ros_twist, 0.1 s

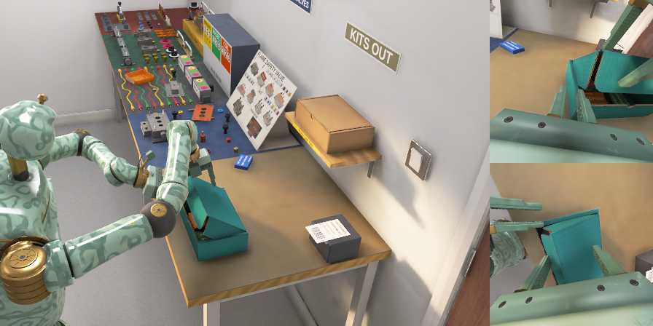R 600 56 993, 24 -1 -97, 97 -4 24, 80. L 564 139 935, 89 -26 -37, -27 -96 1, 20. Base. Camera 217 -1104 1907, 35 75 -56, 92 -39 4

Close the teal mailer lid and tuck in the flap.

right_twist: {linear: {x: 0.010, y: -0.006, z: -0.047}, angular: {x: 0.00, y: -0.15, z: 0.00}}
right_gripper: {position: 0.079}
left_twist: {linear: {x: 0.000, y: 0.000, z: 0.000}, angular: {x: 0.00, y: 0.00, z: 0.00}}
left_gripper: {position: 0.020}
cmd_vel: {linear: {x: 0.000, y: 0.000}, angular: {z: 0.00}}
